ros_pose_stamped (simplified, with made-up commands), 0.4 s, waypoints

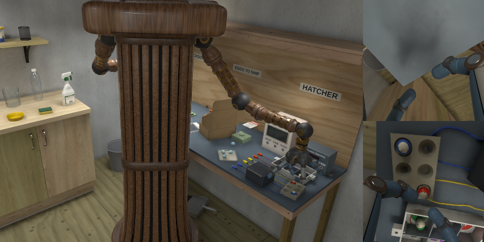R -247 -751 899, 0 -1 -100, 100 7 0, 31, tips 0 -26 163, 146 0 158, 0 25 163, -145 0 158. L 729 89 1019, 0 -1 -100, -67 -74 1, 46, tips 0 32 163, 144 0 159, 0 -33 163, -146 0 157. Base. Camera -1605 -21 1858, 91 -7 -42, -6 -100 3
right_pose: {position: {x: -0.2471, y: -0.7514, z: 0.8992}, orientation: {x: 0.682, y: 0.731, z: -0.002, w: 0.002}}
right_gripper: {position: 0.0313}
right_thumb: {thumb_x: 0.0000, thumb_y: -0.0257, thumb_z: 0.1630}
right_index: {index_x: 0.1455, index_y: -0.0002, index_z: 0.1577}
right_middle: {middle_x: -0.0002, middle_y: 0.0253, middle_z: 0.1630}
right_ring: {ring_x: -0.1452, ring_y: -0.0002, ring_z: 0.1577}
left_pose: {position: {x: 0.7291, y: 0.0888, z: 1.0193}, orientation: {x: 0.934, y: -0.358, z: 0.000, w: 0.003}}
left_gripper: {position: 0.0458}
left_thumb: {thumb_x: 0.0000, thumb_y: 0.0325, thumb_z: 0.1630}
left_index: {index_x: 0.1439, index_y: 0.0000, index_z: 0.1595}
left_middle: {middle_x: 0.0004, middle_y: -0.0329, middle_z: 0.1629}
left_ring: {ring_x: -0.1463, ring_y: -0.0001, ring_z: 0.1572}
base: {forward: 0.0000, left: 0.0000, turn_left: 0.000}

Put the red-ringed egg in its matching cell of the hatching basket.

right_pose: {position: {x: -0.2475, y: -0.7498, z: 0.8980}, orientation: {x: 0.683, y: 0.730, z: -0.001, w: 0.000}}
right_gripper: {position: 0.0314}
right_thumb: {thumb_x: 0.0000, thumb_y: -0.0262, thumb_z: 0.1629}
right_index: {index_x: 0.1457, index_y: -0.0002, index_z: 0.1579}
right_middle: {middle_x: -0.0003, middle_y: 0.0254, middle_z: 0.1629}
right_ring: {ring_x: -0.1449, ring_y: -0.0003, ring_z: 0.1581}
left_pose: {position: {x: 0.7291, y: 0.0883, z: 1.0193}, orientation: {x: 0.933, y: -0.359, z: 0.000, w: 0.004}}
left_index: {index_x: 0.1474, index_y: 0.0000, index_z: 0.1561}
left_middle: {middle_x: 0.0004, middle_y: -0.0330, middle_z: 0.1628}
left_ring: {ring_x: -0.1461, ring_y: -0.0001, ring_z: 0.1580}
